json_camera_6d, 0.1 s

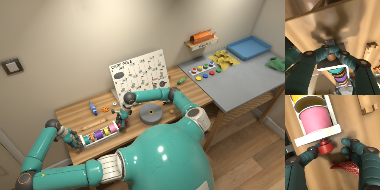R -148 193 1351, -31 74 59, -23 -66 71, 40, tips 0 -31 146, 12 27 147, -12 26 146. L -382 283 1246, 31 54 78, -21 -77 61, 2, tips 0 12 145, 12 6 141, -12 -20 146. Base. Camera 1151, 0 -68 -73
{"right": {"position": [-0.148, 0.193, 1.351], "rotation": [-0.921, -0.081, -0.381, -0.235, -0.665, 0.709], "gripper": 0.040, "thumb": [0.000, -0.031, 0.146], "index": [0.012, 0.027, 0.147], "middle": [-0.012, 0.026, 0.146]}, "left": {"position": [-0.382, 0.283, 1.246], "rotation": [-0.927, 0.353, 0.128, -0.208, -0.766, 0.608], "gripper": 0.002, "thumb": [0.000, 0.012, 0.145], "index": [0.012, 0.006, 0.141], "middle": [-0.012, -0.020, 0.146]}, "base": [0.000, 0.000, 0.000]}

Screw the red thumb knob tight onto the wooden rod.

{"right": {"position": [-0.148, 0.175, 1.334], "rotation": [-0.918, -0.087, -0.387, -0.236, -0.666, 0.708], "gripper": 0.036, "thumb": [0.000, -0.026, 0.145], "index": [0.012, 0.027, 0.147], "middle": [-0.012, 0.026, 0.146]}, "left": {"position": [-0.382, 0.283, 1.246], "rotation": [-0.927, 0.353, 0.128, -0.208, -0.766, 0.609], "gripper": 0.000, "thumb": [0.000, -0.010, 0.133], "index": [0.012, 0.012, 0.137], "middle": [-0.012, 0.007, 0.134]}, "base": [0.000, 0.000, 0.000]}
